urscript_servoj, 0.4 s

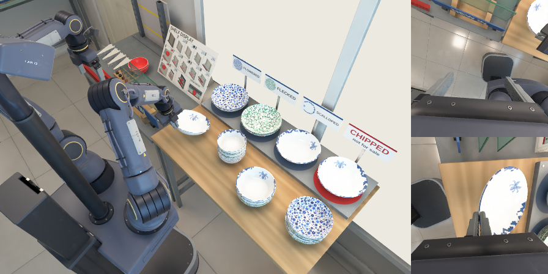R joints -66 58 -45 98 18 40 -55, 454 27 122, 20 -5 -98, 95 -25 20, 3. L joints -5 -7 -3 96 -20 92 2, 330 308 383, 0 0 -100, 0 -100 0, 110. Torso joints 532. Base. Camera -150 -604 1084, 50 38 -78, 56 -83 -5
servoj([-1.1526, 1.0076, -0.7884, 1.7091, 0.3164, 0.6992, -0.9639]) # right
rq_move(247) # right
servoj([-0.0935, -0.1304, -0.0444, 1.6831, -0.3549, 1.6051, 0.0403]) # left
rq_move(0) # left
set_torso([0.532])
set_base([0.000, 0.000, 0.0000])

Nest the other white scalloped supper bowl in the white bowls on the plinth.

servoj([-1.1832, 0.9840, -0.8177, 1.7061, 0.3067, 0.7291, -0.9585]) # right
rq_move(255) # right
servoj([-0.0935, -0.1296, -0.0444, 1.6826, -0.3551, 1.6050, 0.0405]) # left
set_base([0.000, 0.000, 0.0006])
